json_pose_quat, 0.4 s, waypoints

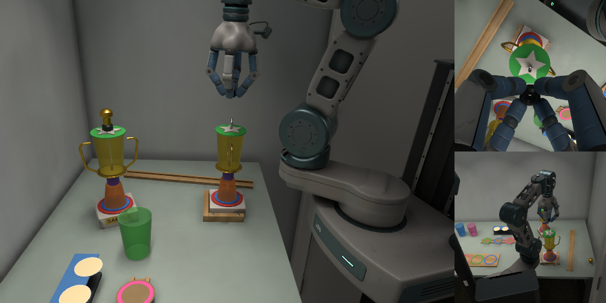R 317 -266 353, 0 0 -100, 49 87 0, 20, tips 0 -20 157, 20 0 157, 0 19 157, -20 0 157. Base. Camera 578 499 553, -29 -86 -41, -95 30 5
{"arm": {"position": [0.317, -0.266, 0.353], "rotation": [0.000, 0.252, 0.968, 0.001], "gripper": 0.020, "thumb": [0.000, -0.020, 0.157], "index": [0.020, 0.000, 0.157], "middle": [0.000, 0.019, 0.157], "ring": [-0.020, 0.000, 0.157]}, "base": [0.000, 0.000, 0.000]}

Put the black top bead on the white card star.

{"arm": {"position": [0.316, -0.265, 0.330], "gripper": 0.006, "thumb": [0.000, -0.011, 0.153], "index": [0.005, -0.001, 0.150], "middle": [0.000, 0.004, 0.150], "ring": [-0.005, -0.001, 0.149]}}
